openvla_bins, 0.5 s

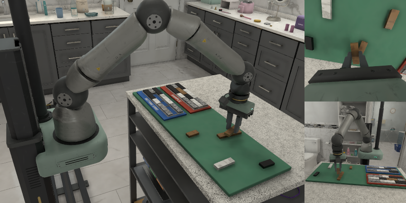R 301 99 1025, -1 87 49, -70 -36 62, 22. Base. Camera 643, 2 -87 -49

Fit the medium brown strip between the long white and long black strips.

68 90 183 130 70 96 0 128 128 128
